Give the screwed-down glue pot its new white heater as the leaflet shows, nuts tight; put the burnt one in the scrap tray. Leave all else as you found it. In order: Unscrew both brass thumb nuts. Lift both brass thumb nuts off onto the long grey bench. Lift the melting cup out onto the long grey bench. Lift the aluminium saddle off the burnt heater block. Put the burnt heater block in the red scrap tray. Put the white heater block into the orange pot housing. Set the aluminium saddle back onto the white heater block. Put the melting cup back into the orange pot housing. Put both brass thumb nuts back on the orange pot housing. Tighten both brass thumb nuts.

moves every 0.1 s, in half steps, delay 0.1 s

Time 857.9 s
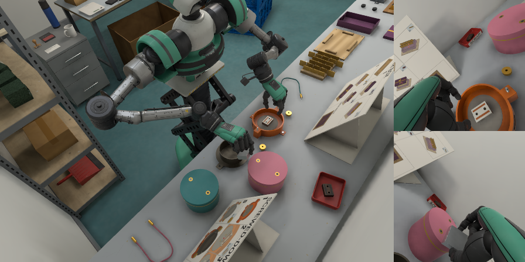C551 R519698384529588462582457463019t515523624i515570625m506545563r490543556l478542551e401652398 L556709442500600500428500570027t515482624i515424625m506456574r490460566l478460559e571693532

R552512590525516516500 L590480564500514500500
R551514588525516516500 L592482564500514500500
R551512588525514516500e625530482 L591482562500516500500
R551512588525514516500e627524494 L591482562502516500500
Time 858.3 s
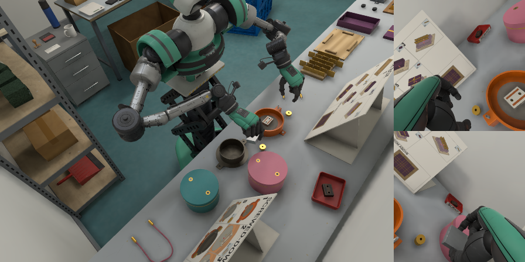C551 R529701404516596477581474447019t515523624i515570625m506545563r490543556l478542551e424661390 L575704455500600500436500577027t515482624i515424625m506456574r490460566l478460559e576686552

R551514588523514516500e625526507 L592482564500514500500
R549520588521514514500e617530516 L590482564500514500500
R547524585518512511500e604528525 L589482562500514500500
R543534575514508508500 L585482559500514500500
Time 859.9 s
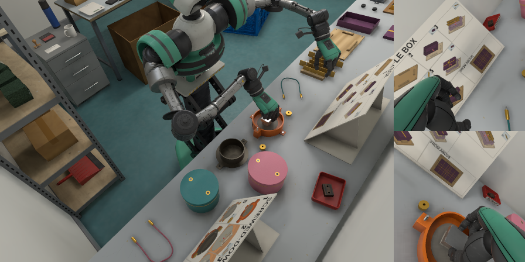C551 R548718439500600500574500433019t516523624i515570625m506545563r490543556l478542551e465675398 L612696480500600500453500589027t515482624i515424625m506456574r490460566l478460559e575662581

R502502500t500520495
R502506500
R500510500
R498512500
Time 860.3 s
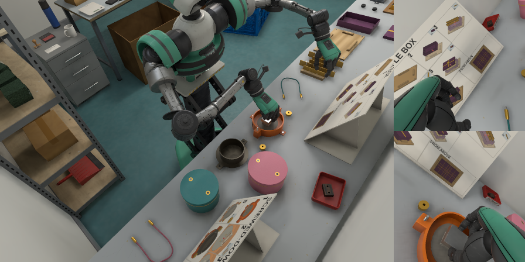C551 R549719438500600500574500433019t516523624i515570625m506545563r490543556l478542551e466675399 L612696480500600500454500589027t515482624i515424625m506456574r490460566l478460559e575662581

R498512500
R500510500500502500500
R500510500
R500512500
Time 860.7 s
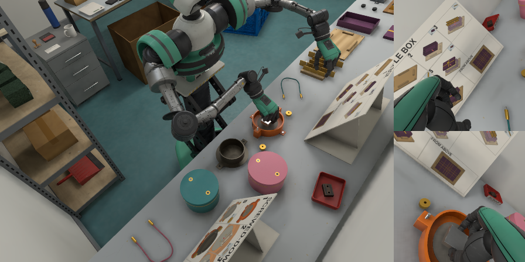C551 R549721438500600500574500432019t516523624i515570625m506545563r490543556l478542551e465677399 L612696480500600500454500589027t515482624i515424625m506456574r490460566l478460559e575662581

R500510500e500496498
hold
hold
hold
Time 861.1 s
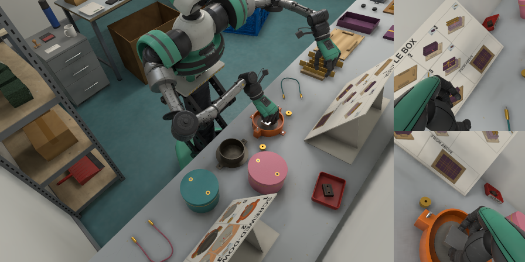C551 R549723438500600500573500432019t516523624i515570625m506545563r490543556l478542551e465676399 L612696480500600500454500589027t515482624i515424625m506456574r490460566l478460559e575662581

R500502500t501512497i502488497 Lt500496500i500504500
R500504500t500502500i500498500
R500502500t500499500i500501500 Lt500500501i500501500
Rt500499500i500502500 L498498498t500496500i500504500r500500499l501500500
Rt500498500i500502500 L488500492500504498500t500499500i500501500r501500500
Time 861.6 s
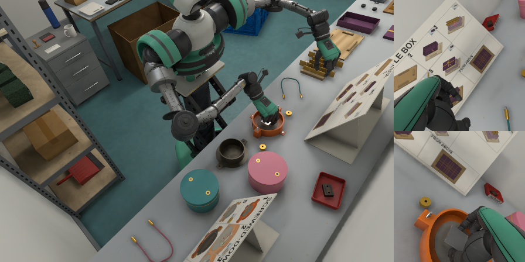C551 R549723438500600500573500432022t516522624i515572625m506545563r490543556l478542551e465676399 L612696480500600500454500589022t515479624i515427625m506456574r490460566l478460559e575662581

R500498500t500498500i500502500 L476500482498510498500t500495499i500504500
R500492500t500496500i500505500m500499503r500498502l500499502 L453502466496518499500t500501500i499500500
R500484500i500504500m500500506r500499504l501498503 L434502452494526499500t500501500
R500466500i500502500m500500506r500497504l501498505 L419502440494532499500i500499500r499500500
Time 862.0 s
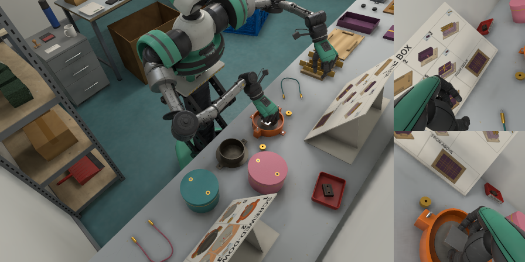C551 R549722438500600500573500432027t515518624i515576625m506544565r490542557l478541552e465676399 L605697475501600498462502593019t515477624i515430625m506456574r491460566l479460559e575666578

R498448498500498500500m500500506r500499506l500499503 L412502435493536497500
R488438490500488498500m500499505r500500504 L408502436493538497500
R475440478499474496500r500500504l500500502 L408502436492536500500
R456458460497456494500m500500502 L410502434492536500500
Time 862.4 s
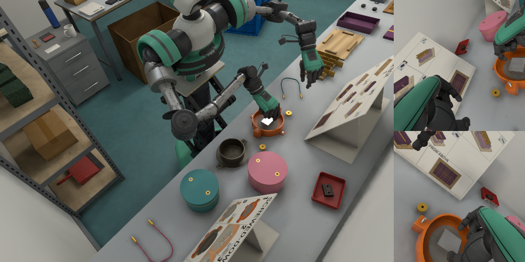C551 R547712437501600500577499437028t515517624i515577625m506543572r490541563l478540556e461671395 L587698462501600493488507599020t515478624i515429625m506456574r490460566l479460559e577676568

R441476446496440491500m500500501r500500502e358458458 L408502434491536498500
R431490438498430490500r500500502l501500502e329450469 L408502434491536498500
R427494437498426490500m500500501 L410502436491536498500
R430496440498430488500 L417504440494534499500
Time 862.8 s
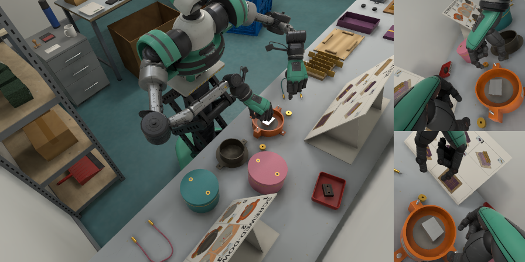C551 R537707428506600499595494469028t515517624i515577625m506543574r490540565l478539558e438664390 L570698449500599488511511599020t515478624i515429625m506456574r490460566l479460559e577682558

R436496443498434488500l500500501 L422502446494532499500
R442498444498438490500 L429502448494530499500
R447498445499444492500 L433502450494528499500
R449498449499446492500 L436502453494526499500
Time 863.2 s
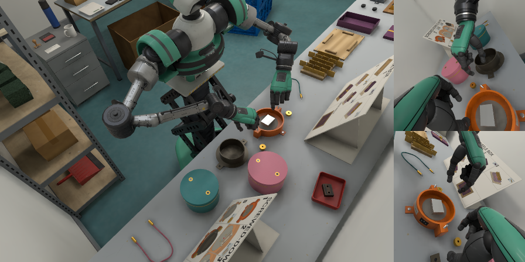C551 R524706416513599501598487517028t515517624i515577625m506543574r490540566l479539559e412655393 L553699437498599485534515593020t515478624i515429625m506456574r490460566l479460559e576687543

R447498447499444492500 L431502450494528499500
R442500444498440490500 L427502447494530499500
R441506444500444492500 L424506443494530499500
R443516446501454494500 L424512443494528499500
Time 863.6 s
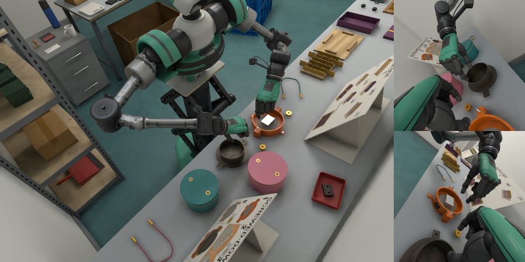C551 R511706404520598505579481559028t515517624i515577625m506543574r490540566l478539559e403651397 L536700425495598481555518582020t515478624i515429625m506456574r490460566l479460559e572690525

R448528449501470496500 L431524448494522499500
R453538456500486498500 L443536458496514499500
R463536468 L453546466496506501500
R476526480500498502500 L462550473
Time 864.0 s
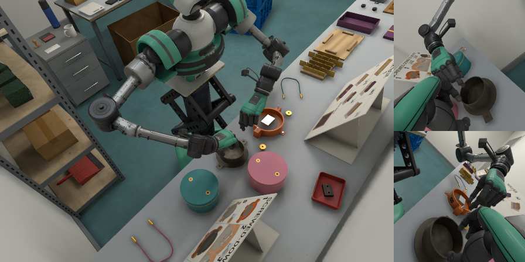C551 R500712394521597509566479572028t515517624i515577625m506543574r490540566l478539559e401652399 L522706415493598480566520572020t515478624i515429625m506456574r490460566l479460559e566692515

R486516490 L472544481
L481532487
L490518492
R500498500
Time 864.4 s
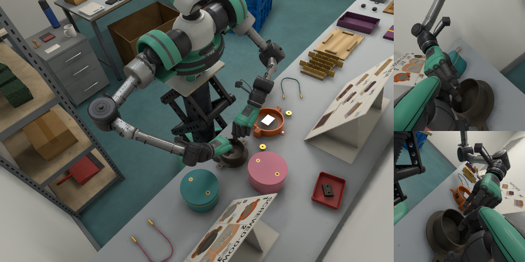C551 R498715393521597510566479572028t515517624i515577625m506543574r490540566l478539559e400652399 L517714411492597479566521572020t515478624i515429625m506456574r490460566l479460559e563695513

hold
hold
R500510500t499503500i500497500 L500506502t500497500i500502500
R500522500t499508500i500492500 L500512502t500495500i500508500
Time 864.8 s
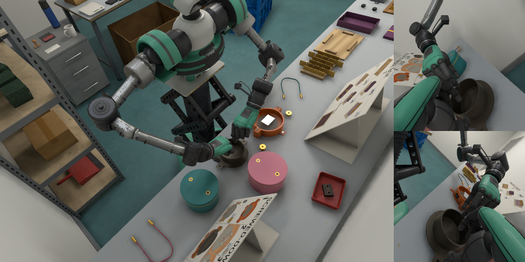C551 R498715393521597509566479572028t515517624i515576625m506543574r490540566l478539559e401652399 L517715411492597479566521572020t515477624i515429625m506456574r490460566l479460559e562695513

R500528500t499512500i500488500 L500520502i500504500
R500526502t500511500i500488500 L498524500t500496500i500505500
R500516502t501501500i501497500 L498524500t500496500i500504500
Rt501507498i501491498m500500498r500500498l501500499 L500518502t500496500
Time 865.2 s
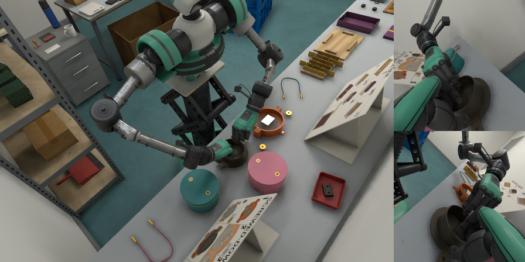C551 R498720393521597510566479572010t515528624i515564626m506543574r490540566l478539559e402653398 L517720411492597479566521572011t515472624i515436625m506456574r490460566l479460559e561697515

Rt500503500i500498500m500501500r500500499l501500500 Lt500501500i500501500
Rt500503500 Lt500495499i500505499m500500499r500500499
Rt500497501m500500501r500500501l500500501 Lt500499500i500501500m500500501r500499500
R500500500500502500500t500506498i501492497m500500499r500500499l500500499 Lt500496499i500504499m500501500
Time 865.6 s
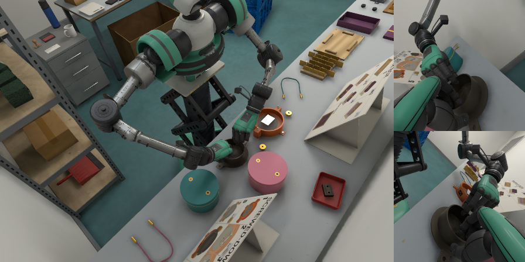C551 R498720393521597510566479572007t515531624i515562625m506544574r490540566l479539559e402653398 L517721411492597479566521572006t515469624i516439625m506456574r490460566l479460559e561697515

Rt500501500i500499500m500499500r500500501l500500501 Lt501492498i502509497m500500498r500499498l500500498
Rt500505499i501495499r500500499l500500499 Lt500500501i500499500m499500500r500500501l500501501
Rt500498501i500503501m500500501r500500501l500500501 Lt500502501i500498501m500500501r500500501
Rt500502501i500498501 Lt500500502i499494502
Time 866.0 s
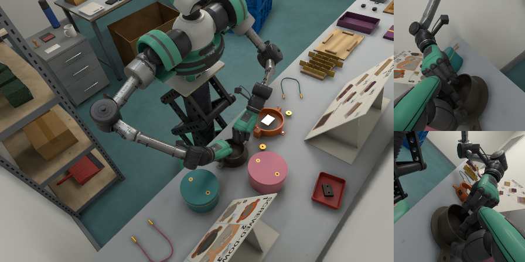C551 R498720393521597509566479572001t515534623i516557624m507543574r490540566l479539559e401653398 L517721411492597479566521572002t515466624i516441625m506456574r490460566l479461560e561697515

Lt500496500i499497501
Rt500504500i500496500 Lt500495500
Rt500505500i501494500 Lt500494500
Rt500505500i501495500
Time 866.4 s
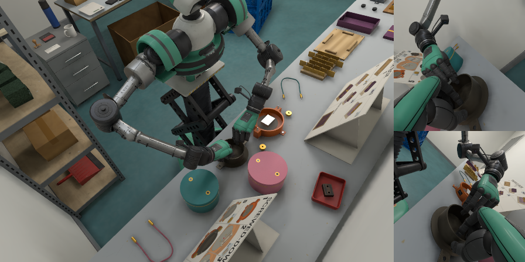C551 R498720393521597509566479572000t515537624i516555626m507544574r490540566l479539560e401653398 L517721411492597479566521572000t515462625i515439626m506457574r490459566l479461560e561697515

Rt500504500i501495499 Lt500495500
Rt500503499i501495498r500500499 Lt500497498i501504499m500500499r500500499l500500499
Rt501509496i502490496m500500497r500500497l500500498 Lt500492496i501509497m500500498r500500498l500499498
Rt502516493i503484493l501500497 Lt501487494i502514495m500500497r500500497l501500497
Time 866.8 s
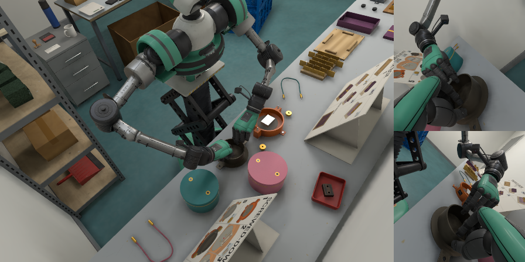C551 R498720393521597509566479572000t515538624i517552625m507544574r490540565l479539559e401653398 L517721411492597479566521572000t515459624i516443624m507457574r490459566l478461559e561697515

Rt501517493m500500497r500500497 Lt501485494i502513495m500500497r500500497l501499497
Rt500514495i499487495m500500497r500500497l501501497 Lm500500497r500500497
R498496502t500512496i495489495m500500497r500500497 Lm500500497r500500497l501499498
R498492502t501514495i496487494m500500497r500500497l500500498 L500492500500502500500m500500497r500500497l500500498
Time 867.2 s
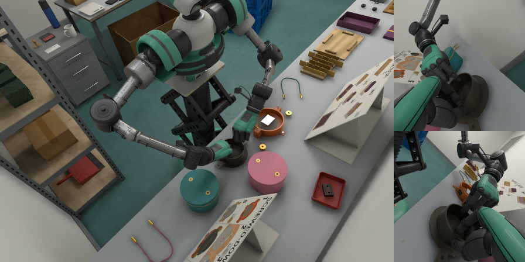C551 R498720392521597509566479572000t515539624i520551625m507544570r490540562l479540556e401653398 L517721411492597479566521572000t516457623i516445624m507456570r490460562l479460556e561697515

R500484500t504512496i501490496m500500497r500500497l500500498 L498484500m500500497l500500498
R502468500t504507498i500495498m500500497l500500498 L498468500m500500497r500499497l500500498
R502450502m500500497r500501497l500501498 L500452500
R505436505t503508498i500494498m500500497l500501498 L503436504m500500497r500499497l500499498
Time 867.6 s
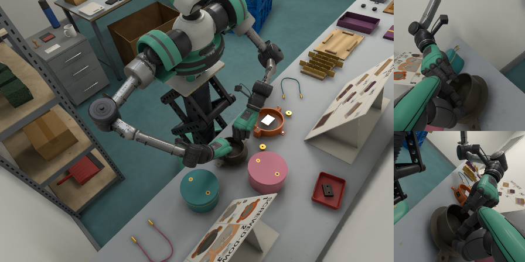C551 R498714392521597509566479572000t516538624i517551625m507544566r490540558l479540553e400652399 L517715411492597479567521572000t516457623i516445624m507456566r490459559l479460553e562695514

R508432511t502511496i500493497 L508432509
R525444522t502513496i501491497m500501498r500501499l500501499 L523444522
R540464537t503514495i502490496l500501499 L539464535m500499498r500499499l500499499
R554482549t503516494i502488495r499501499 L556482548
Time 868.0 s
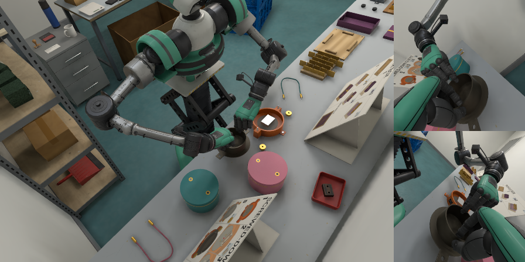C551 R501704396521597509566479572000t515539624i517551625m507544563r490541557l478542552e400650399 L520705414492597479566521572000t516457623i516445624m507456564r490459557l478459552e565692513

R562492557t504517493i503486494r499501499e539512480 L563492555
R566496559r500502499e547508477 L566498561502500500500
R564496559e551512478 L565498561
R562498559500498500500t499516494i495485493r500501500 L566500559
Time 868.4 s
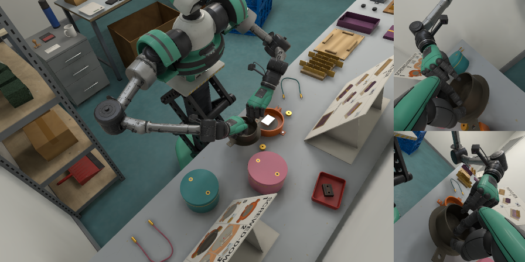C551 R516702408520598509566479572000t520538624i527550625m507545563r490543556l478542551e410653394 L535703427492597479566521572000t516457623i516445624m507455563r490458556l478458551e572691529

R562496559i494484492 L568498558
R564498559t500517493i496484492 L566498561
R564498559t505517494i502487494 L566498561
R561496556 L564498557
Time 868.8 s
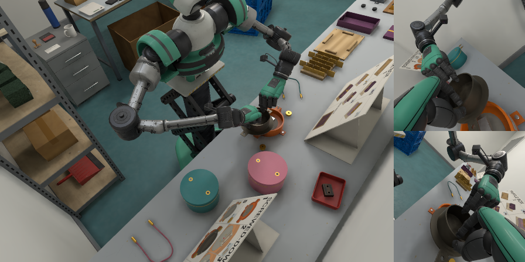C551 R529702421520598510566480573000t515539624i517550625m507545563r490543556l478542551e423657390 L549702439492597479566521572000t516457623i516445624m507455563r490458556l478458551e575688543

R556496550e561504490 L559498552
R542496539 L544498538
R525498526i499485493 L529500525
R510498512 L512500512
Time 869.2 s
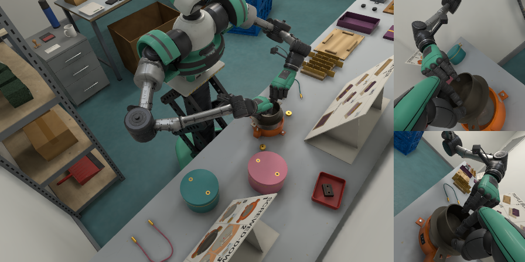C551 R539702429520598510566480572000t517540624i521551625m507545563r490543556l478542551e433658388 L558702447492597479566521572000t516457623i516445624m507455563r490458556l478458551e576686552

R503498504
Rt502515494i497483492
hold
R500500500500498500500 L500500502500498500500
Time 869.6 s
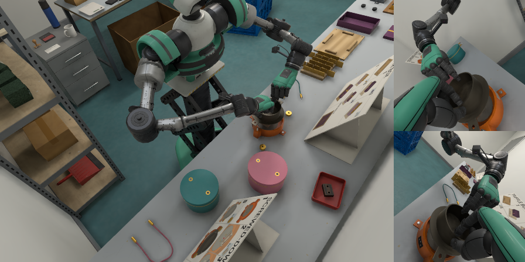C551 R539702429520598509566479572000t518540624i521551625m507545563r490543556l478542551e434658388 L559702448492598479566521572000t516457623i516445624m507455563r490458556l478458551e576686552

R507500497500490500500t504515494i499484493 L500500502500490500500
R513498493500482500500 L501498504500482500500
R511498494500486500500 L500498502500486500500e501490518
hold
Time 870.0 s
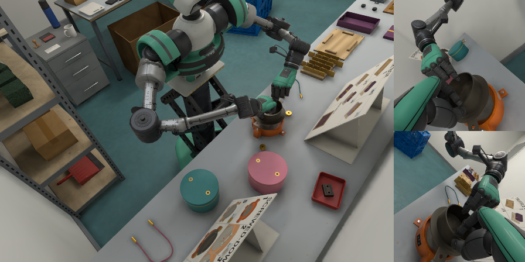C551 R541702428519598511559479578000t517540624i520551626m507545563r490543556l478542551e438660388 L559702448494598479560521578000t516457623i516445624m507455563r490458556l478458551e576685555

R500498500
hold
hold
hold
R498506500 L500506502
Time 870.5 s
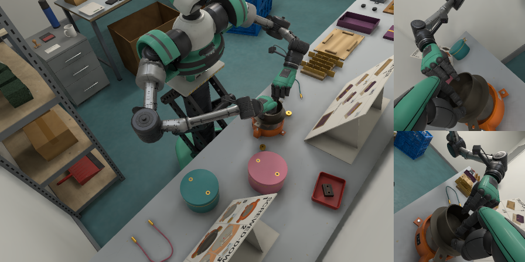C551 R541702428519598511559480578000t517540624i520551625m507545563r490543556l478542551e438659389 L559702448494598479560520578000t516457623i516445624m507455563r490458556l478458551e576684555

R498514500 L498514502
R498518502 L498518502
R498516502 L498516502
Rt506516494 L500510500
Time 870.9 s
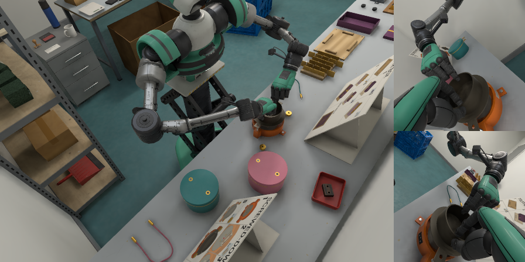C551 R541705428519598511559479578000t517540624i520551626m507545563r490543556l478542551e438661389 L559706448494598479560520578000t516457623i516445624m507455563r490458556l478458551e575685556

L500504500
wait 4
L498498500
hold
hold
hold
